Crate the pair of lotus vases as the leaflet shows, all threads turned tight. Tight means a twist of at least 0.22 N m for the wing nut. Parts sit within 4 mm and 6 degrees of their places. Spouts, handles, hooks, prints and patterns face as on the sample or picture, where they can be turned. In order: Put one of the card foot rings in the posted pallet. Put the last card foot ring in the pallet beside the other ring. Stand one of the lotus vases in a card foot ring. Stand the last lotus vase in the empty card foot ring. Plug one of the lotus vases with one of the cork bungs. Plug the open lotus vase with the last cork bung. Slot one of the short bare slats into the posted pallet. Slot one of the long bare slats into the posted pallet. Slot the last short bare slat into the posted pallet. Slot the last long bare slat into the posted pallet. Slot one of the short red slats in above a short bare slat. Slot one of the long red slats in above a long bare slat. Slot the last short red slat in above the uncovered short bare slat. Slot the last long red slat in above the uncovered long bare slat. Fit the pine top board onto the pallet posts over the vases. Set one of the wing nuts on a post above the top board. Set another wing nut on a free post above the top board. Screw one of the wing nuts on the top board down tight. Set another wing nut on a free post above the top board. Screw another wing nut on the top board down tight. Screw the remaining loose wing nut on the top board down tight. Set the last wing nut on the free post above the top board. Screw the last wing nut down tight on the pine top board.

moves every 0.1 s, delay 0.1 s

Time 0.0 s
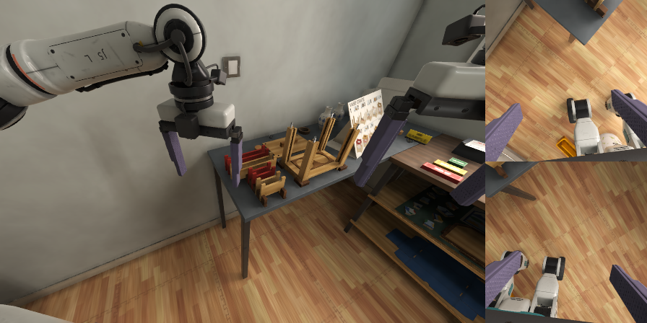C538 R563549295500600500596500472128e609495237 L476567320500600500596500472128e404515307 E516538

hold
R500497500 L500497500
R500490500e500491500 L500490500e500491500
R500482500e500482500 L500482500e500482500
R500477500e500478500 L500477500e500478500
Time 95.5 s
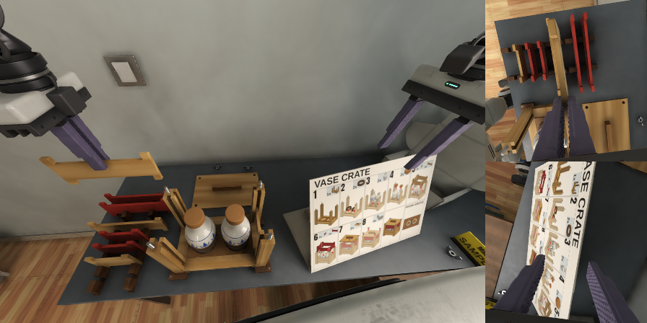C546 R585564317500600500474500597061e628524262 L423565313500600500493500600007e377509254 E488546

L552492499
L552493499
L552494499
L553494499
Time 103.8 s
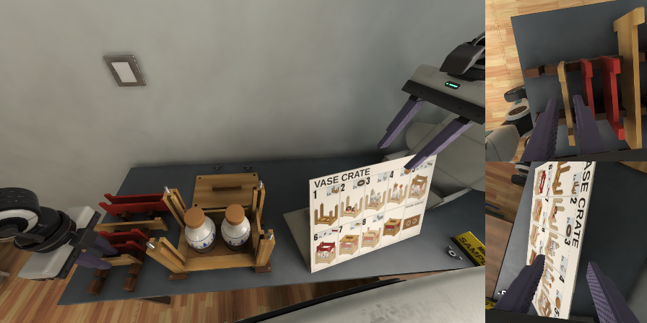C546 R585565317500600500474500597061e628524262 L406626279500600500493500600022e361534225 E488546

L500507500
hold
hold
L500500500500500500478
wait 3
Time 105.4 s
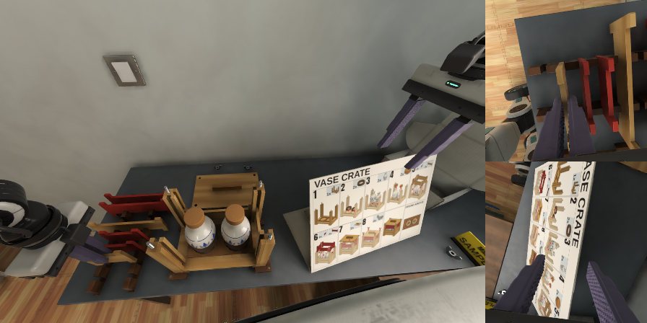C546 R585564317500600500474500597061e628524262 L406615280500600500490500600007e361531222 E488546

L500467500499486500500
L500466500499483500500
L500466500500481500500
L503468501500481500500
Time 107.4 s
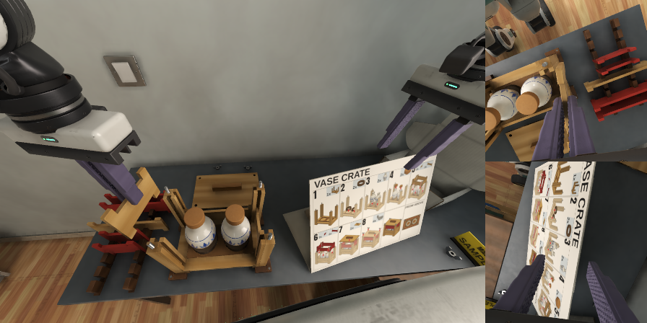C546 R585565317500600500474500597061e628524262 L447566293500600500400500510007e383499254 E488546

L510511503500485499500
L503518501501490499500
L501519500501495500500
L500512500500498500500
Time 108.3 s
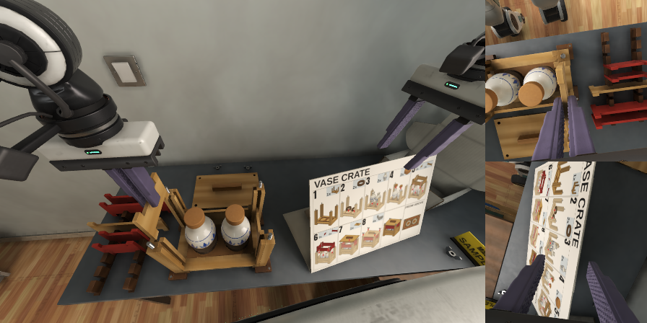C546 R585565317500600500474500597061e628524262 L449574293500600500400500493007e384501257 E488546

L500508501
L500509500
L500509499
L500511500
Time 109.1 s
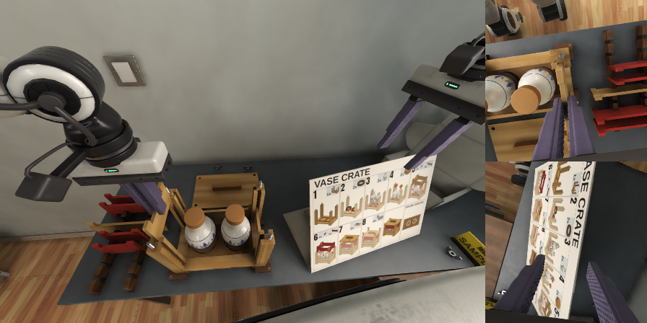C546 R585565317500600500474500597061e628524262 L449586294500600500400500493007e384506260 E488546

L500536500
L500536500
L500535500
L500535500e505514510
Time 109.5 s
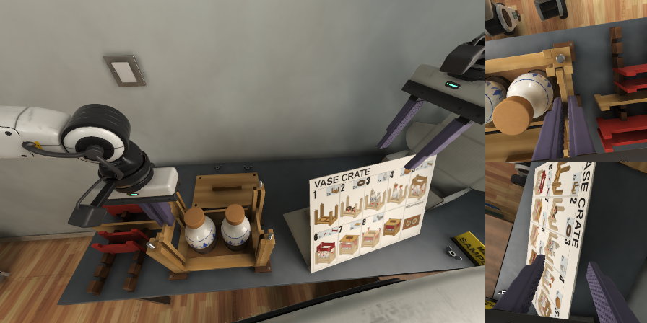C546 R585565317500600500474500597061e628524262 L449602294500600499400500493007e384513265 E488546

L500533500e505512509
L500530500
L500523500
L500516500
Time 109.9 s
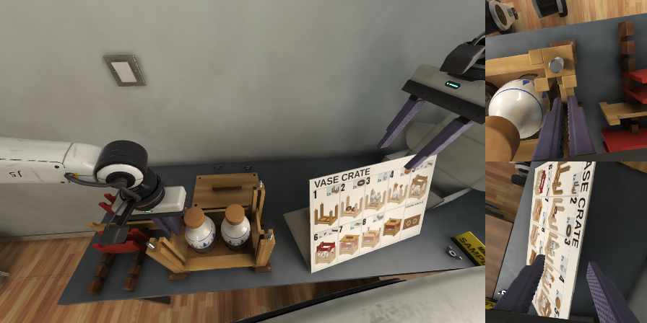C546 R585564317500600500474500597061e628524262 L449616294500600499400500493007e386519268 E488546

L501512500
L500509500
L500505500
hold
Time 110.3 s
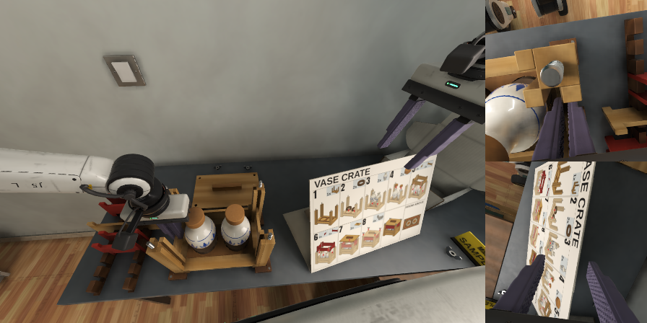C546 R585564317500600500474500597061e628524262 L449621294500600500400500493007e386521269 E488546

hold
L500500500500500500511
hold
hold
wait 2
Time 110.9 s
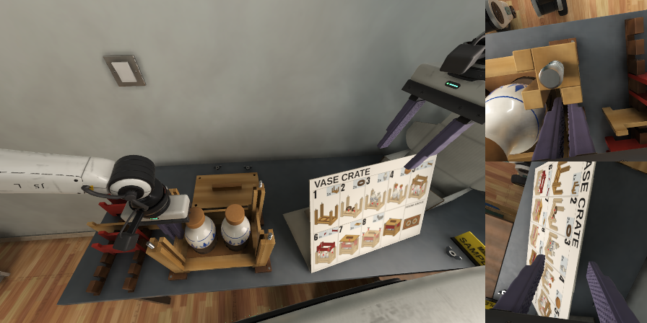C546 R585564317500600500474500597061e628524262 L449621294500600500400500493018e386521269 E488546

hold
L500493500
L500479500
L500467500
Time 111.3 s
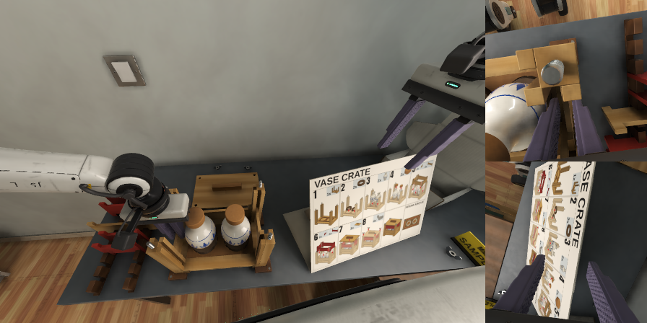C546 R585564317500600500474500597061e628524262 L449617294500600500400500493018e386519268 E488546

L500459500
L500456500e497477488
L500455500e499476488
L500456500
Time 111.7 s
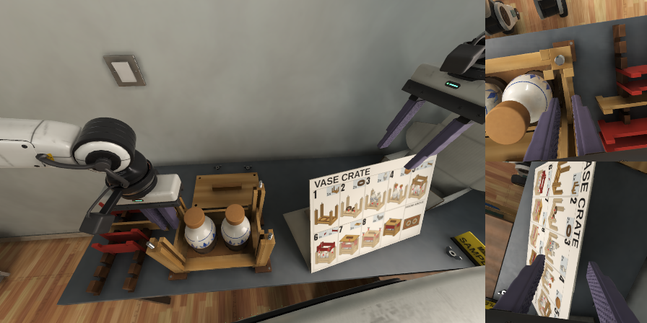C546 R585564317500600500474500597061e628524262 L449598294500600500400500493018e384509263 E488546

L500456500
L499459500500504500500
L498464501500512500500
L494478502499517500504
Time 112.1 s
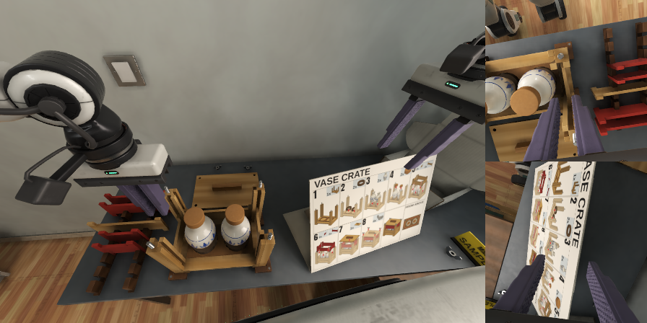C546 R585564317500600500474500597061e628524262 L449580294500600500400500501018e383503258 E488546

L486496503499518500500
L480510504500519500500
L477516505500519500500
L477517506500519501500e489512492
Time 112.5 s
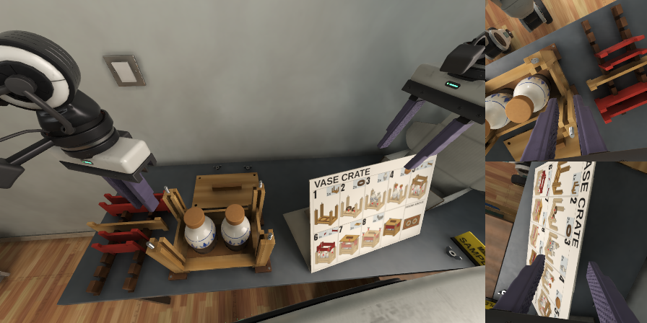C546 R585564317500600500474500597061e628524262 L441582296501600500404501530022e378508255 E488546

L477517506500519501500e489511491
L477517506500519500500e488513490
L476518506500520500500
L476517505500520500500
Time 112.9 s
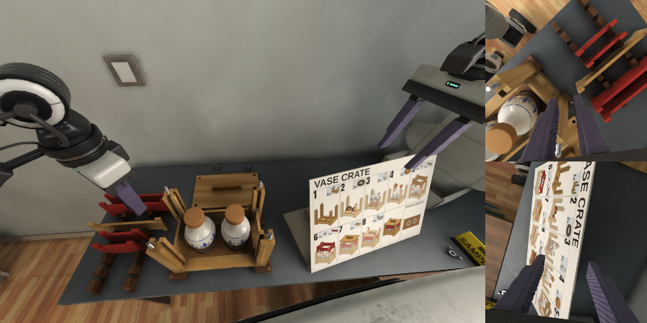C546 R585564317500600500474500597061e628524262 L431590298500600499417500556022e374514251 E488546

L476517505501519500500
L476517506501519500500
L477517506500519501500
L477517506500519501500
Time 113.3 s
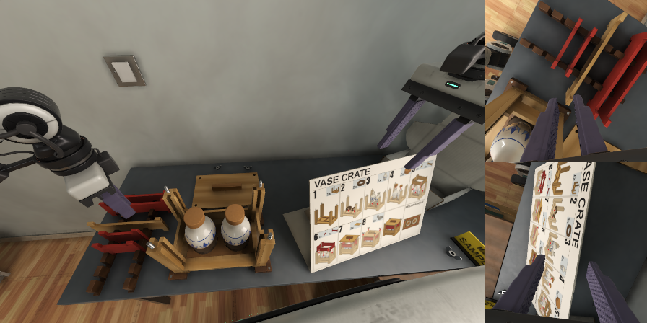C546 R585564317500600500474500597061e628524262 L421597301500600500437500578022e370519247 E488546

L477517505500519500500
L476517505500519500500
L476517505500520500500
L478517506501520500500e497504494
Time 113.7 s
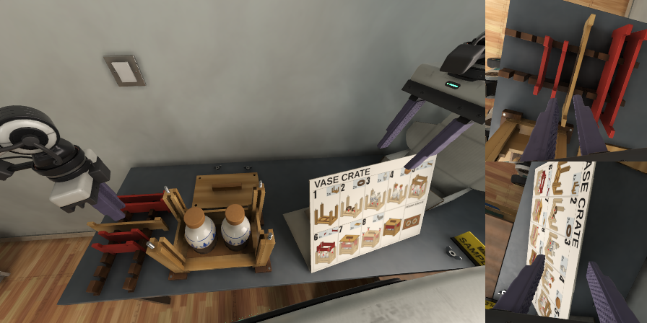C546 R585564317500600500474500597061e628524262 L410605303500600499463501593022e367524243 E488546

L481519505501519500500e498504496
L487522504500518500500
L494528501500516500500
L499529500500511500500
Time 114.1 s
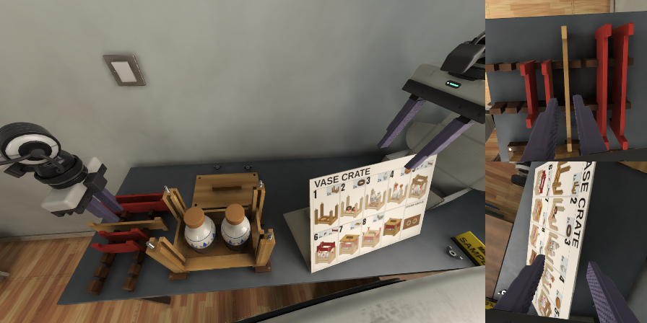C546 R585564317500600500474500597061e628524262 L404615305501600500489500599022e367527243 E488546

L500526500
L500517500
L500507500
hold
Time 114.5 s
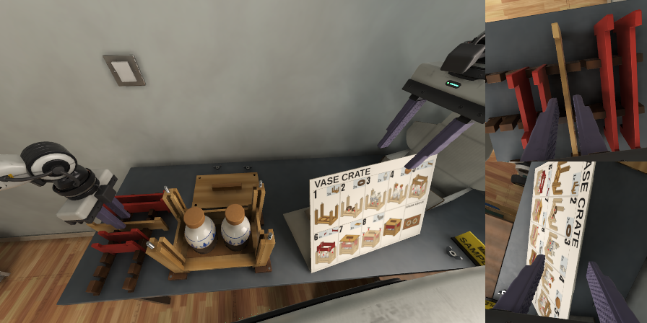C546 R585564317500600500474500597061e628524262 L404623305500600499493501600022e367530244 E488546

hold
L500506501
L500513501
L500515500
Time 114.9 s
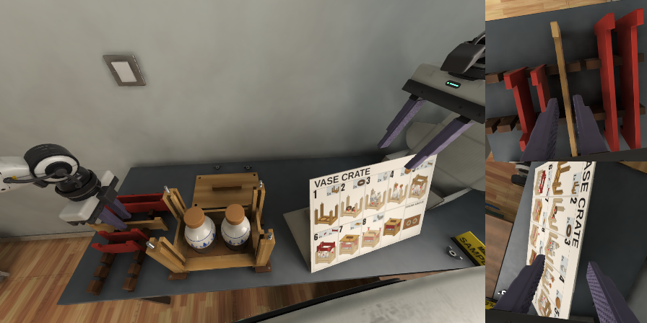C546 R585564317500600500474500597061e628524262 L404625305500600499493501600022e367531245 E488546

L500513500
L500507500501500501500
L500502500
hold
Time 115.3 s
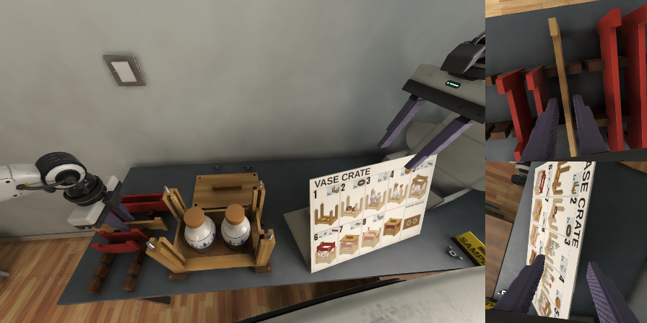C546 R585564317500600500474500597061e628524262 L404629305500600500493500600022e368532246 E488546

L500500500500500500478
hold
hold
hold
hold
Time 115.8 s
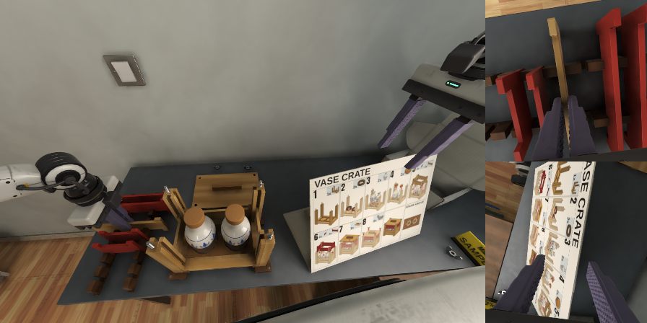C546 R585564317500600500474500597061e628524262 L404629305500600500493500600007e368532246 E488546

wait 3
L500488500
L500476500
L500470500
L500467500
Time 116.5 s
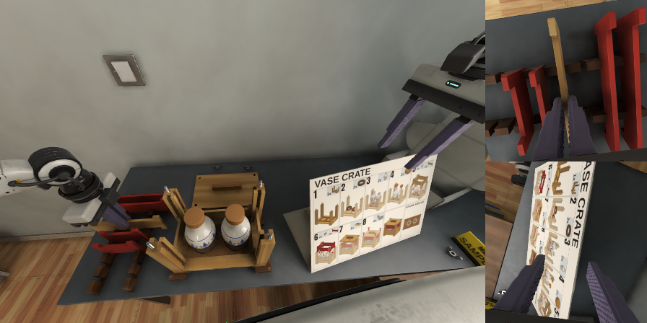C546 R585564317500600500474500597061e628524262 L404622305500600500493500600007e367530244 E488546

L500461500e499484494
L500454500e499483493
L500450500e500483494
L500449500e501483495
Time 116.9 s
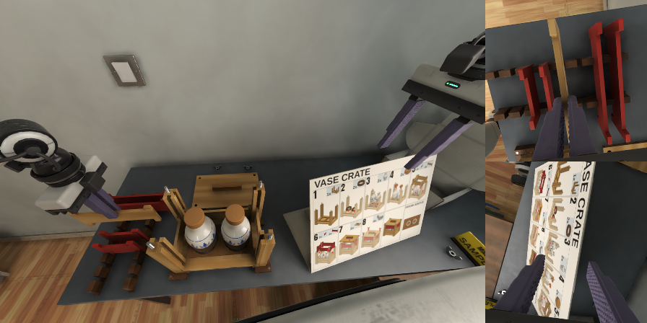C546 R585564317500600500474500597061e628524262 L404604305500600501493499600007e366523241 E488546

L501448500e502482496
L504448499e504483500
L511450496e505482502
L520455493e507481504
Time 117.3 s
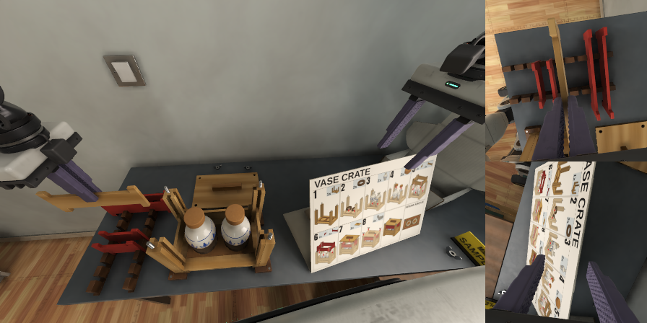C546 R585564317500600500474500597061e628524262 L406581304500600500493499600007e368515240 E488546

L532464490e509482508
L541474487e511483511
L546485486e512484513
L549493485e514485516
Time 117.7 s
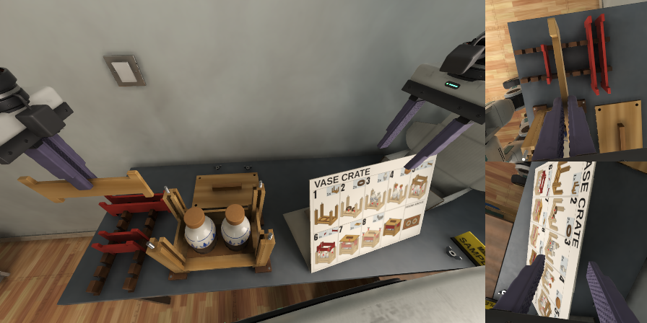C546 R585564317500600500474500597061e628524262 L420566299499600501493499600007e372507244 E488546

L550497484e516485518
L550498484e518485519
L550499484e521485520
L550499484e525484521
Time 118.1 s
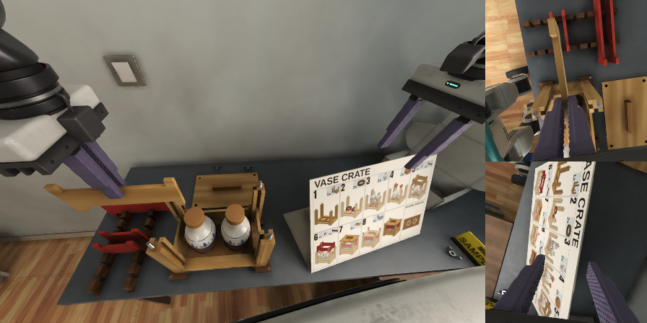C546 R585564317500600500474500597061e628524262 L442565292499600500493500600007e381500253 E488546

L551498484e528483522
L551498484e532483521
L550499484e535484520
L548500485e536486518
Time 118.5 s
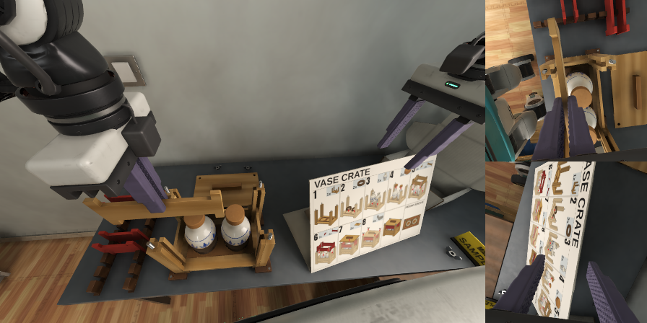C546 R585564317500600500474500597061e628524262 L465564285499600500493500600007e396492262 E488546

L539507488e530491516
L528517491e522498514
L514521496e511504510
L504519499e503506506
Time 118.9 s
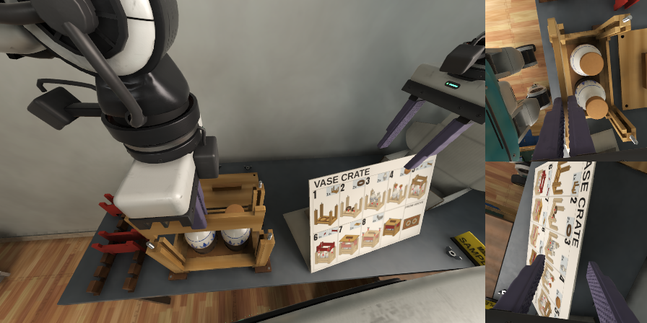C546 R585565317500600500474500597061e628524262 L480569280499600500493500600007e407491269 E488546

L500511500e499504503
hold
hold
hold
